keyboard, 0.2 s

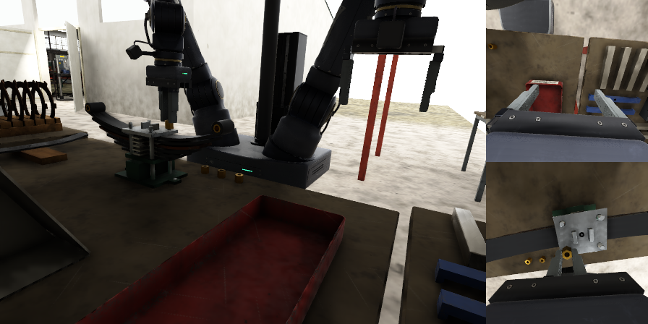R -179 103 726, -1 100 0, -82 -1 58, 18. L 231 24 489, 0 100 0, 85 0 -53, 110. Base. Camera 258, 1 28 96, 100 -5 0

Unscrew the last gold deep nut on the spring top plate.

R> q4 z15
